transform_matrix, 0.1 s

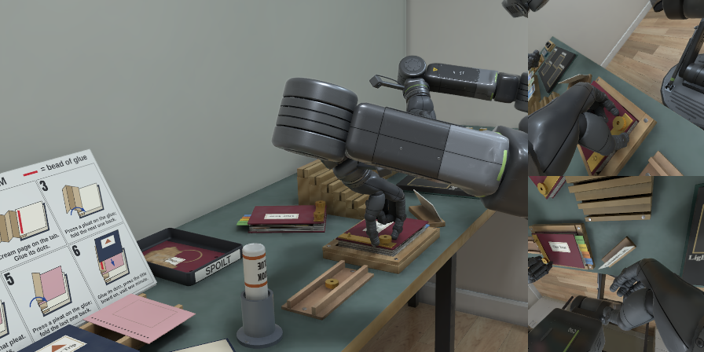R 417 -278 181, -69 71 -12, 17 0 -99, 26, tips 16 26 125, 21 67 126, 4 67 125, -12 68 121, -27 69 110. L 379 53 58, 1 1 -100, 38 93 1, 19, tips 15 -23 125, 15 -71 125, 7 -44 74, -10 -40 66, -22 -39 59. Base. Camera -93 1082 495, 57 -78 -26, -82 -57 -6
right matrix: 0.703 0.172 -0.690 0.417 0.701 -0.002 0.713 -0.278 0.121 -0.985 -0.122 0.181; gripper: 0.026; thumb: 0.016 0.026 0.125; index: 0.021 0.067 0.126; middle: 0.004 0.067 0.125; ring: -0.012 0.068 0.121; little: -0.027 0.069 0.110
left matrix: -0.926 0.378 0.008 0.379 0.378 0.926 0.007 0.053 -0.004 0.010 -1.000 0.058; gripper: 0.019; thumb: 0.015 -0.023 0.125; index: 0.015 -0.071 0.125; middle: 0.007 -0.044 0.074; ring: -0.010 -0.040 0.066; little: -0.022 -0.039 0.059
base: 0.000 0.000 0.000

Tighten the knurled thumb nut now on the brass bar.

right index: 0.021 0.067 0.125; ring: -0.012 0.067 0.121; little: -0.027 0.070 0.110
left matrix: -1.000 -0.021 0.006 0.379 -0.021 1.000 0.001 0.053 -0.006 0.001 -1.000 0.059; middle: 0.006 -0.044 0.074; little: -0.021 -0.039 0.060
